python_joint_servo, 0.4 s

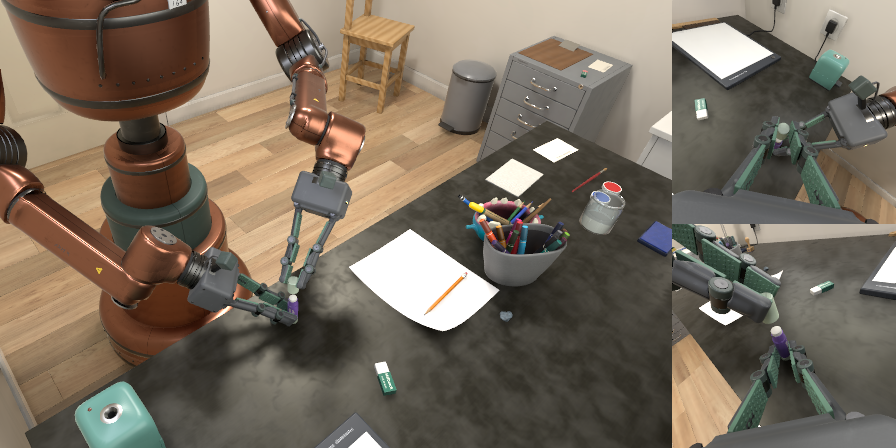R joints 29 23 -37 56 -87 27 -68, 688 -56 29, 55 63 -55, 75 -66 0, 18. L joints 37 17 -35 80 56 -53 152, 694 -38 124, 35 -69 -63, -89 -45 0, 19. Torso joints 490. Camera 1145 -412 786, -51 53 -67, 67 74 7
right.servo_j([0.514, 0.409, -0.639, 0.972, -1.516, 0.479, -1.187])
right.gripper.move(0.018)
left.servo_j([0.653, 0.296, -0.606, 1.399, 0.982, -0.920, 2.646])
left.gripper.move(0.019)
torso.move(0.490)

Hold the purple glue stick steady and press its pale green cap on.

right.gripper.move(0.000)
left.servo_j([0.649, 0.287, -0.609, 1.367, 0.989, -0.899, 2.619])
left.gripper.move(0.000)
